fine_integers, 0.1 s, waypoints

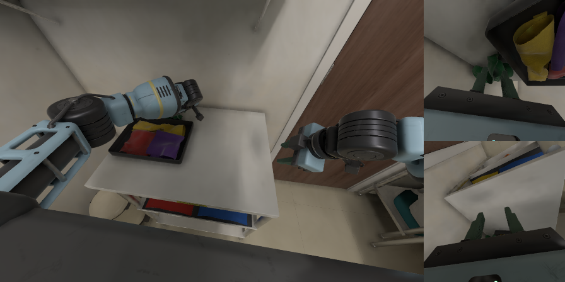R 466 -176 154, 42 25 -87, -90 24 -36, 45. L 711 245 81, 43 44 -78, -71 70 0, 30. Base. Head 8 50. Camera 177 11 518, 64 9 -76, 15 -99 0
46553,-17555,15397,-16772,20381,-1018,4519,71069,24461,8062,-9678,23073,3397,2983,0,0,0,1460,8665

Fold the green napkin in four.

46588,-17497,15414,-16771,20407,-981,4519,71030,24677,8065,-9532,23141,3326,2983,13,59,-5,1461,8665
